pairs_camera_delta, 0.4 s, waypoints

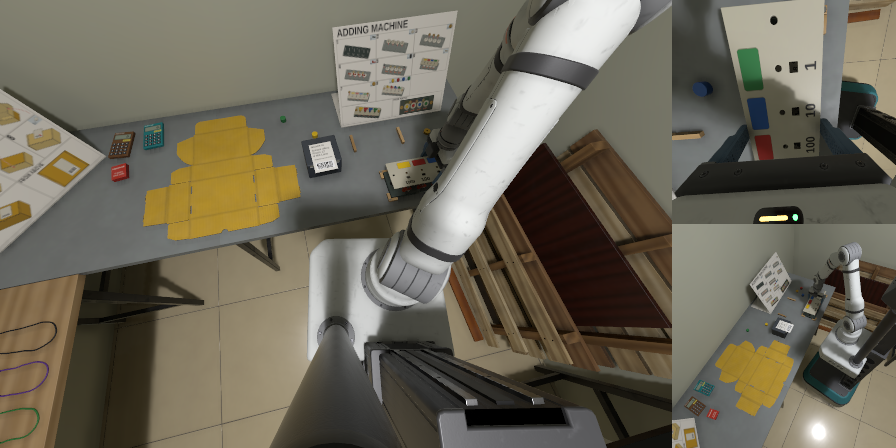R 318 -190 754, -1 37 93, 22 91 -36, 99. Base. Camera 696, 0 -36 -93

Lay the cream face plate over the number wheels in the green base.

position x=+2 y=+5 z=-1 rotation rx=-0.2 ry=+0.1 rz=+0.0 grip=-10
